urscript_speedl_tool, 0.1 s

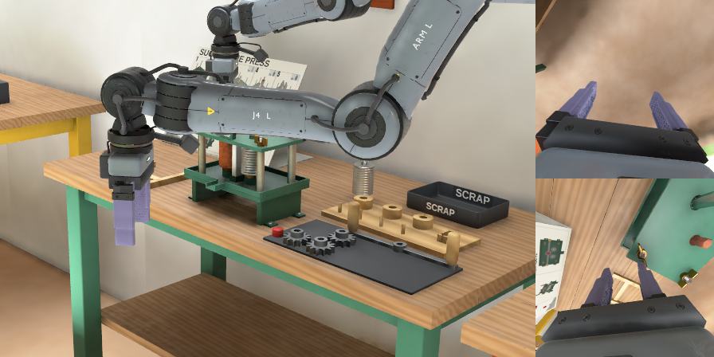R -91 469 2093, 0 100 0, -10 0 -99, 45. L -198 480 1297, 0 100 0, -9 0 -100, 94. Camera 673, 1 29 96, 100 -2 0

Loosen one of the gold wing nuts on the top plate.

speedl(in_tool([0.069, 0.074, -0.002, 0.00, 0.00, 0.00]), a=5) # right
rq_move(131) # right
speedl(in_tool([0.001, 0.002, 0.000, 0.00, 0.00, 0.00]), a=5) # left
rq_move(0) # left
